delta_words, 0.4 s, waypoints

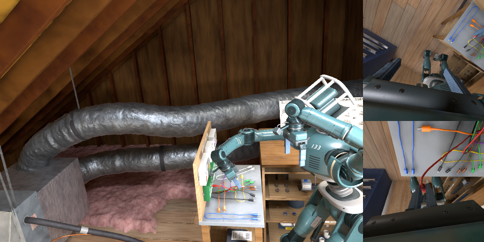R 207 870 1414, 46 89 3, -10 1 100, 12. L 399 590 1133, 0 100 0, -14 0 99, 110. Base. Camera 1038, -4 32 95, 99 11 0

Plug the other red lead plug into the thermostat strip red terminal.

R right 1 up 14 near 5 tipnear 1 ccw 15 tipleft 2 close 12 L right 0 B500500500
